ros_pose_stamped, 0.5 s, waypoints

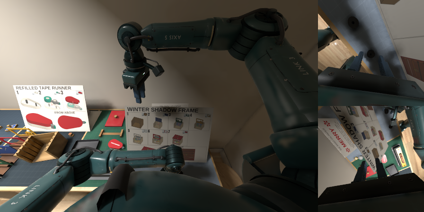R 452 -51 341, 0 0 -100, -83 56 0, 26. L 229 -114 34, 0 0 -100, 48 -88 0, 44. Base. Head -17 43. Camera 109 -24 608, 70 -21 -68, -29 -96 0
right_pose: {position: {x: 0.4520, y: -0.0510, z: 0.3414}, orientation: {x: -0.468, y: 0.884, z: 0.002, w: 0.001}}
right_gripper: {position: 0.0261}
left_pose: {position: {x: 0.2291, y: -0.1140, z: 0.0343}, orientation: {x: 0.969, y: 0.246, z: 0.000, w: 0.001}}
left_gripper: {position: 0.0444}
base: {forward: 0.0000, left: 0.0000, turn_left: 0.000}
head: {pan: -0.295, tilt: 0.751}

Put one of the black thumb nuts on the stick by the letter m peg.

left_pose: {position: {x: 0.2289, y: -0.1134, z: 0.0126}, orientation: {x: 0.969, y: 0.246, z: 0.000, w: 0.002}}
